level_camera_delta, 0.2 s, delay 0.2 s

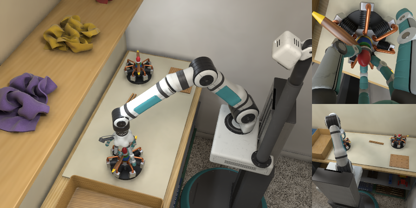R -157 1326 898, 0 100 0, 63 0 78, 27, tips 0 -22 146, 90 -29 145, 12 17 147, -13 18 146, -89 -29 145. Base. Camera 1487, 0 74 67, 100 0 0

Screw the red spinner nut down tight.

R500500500500405500504t500499500i513496492m502502500r499501500l487496493 B500500500
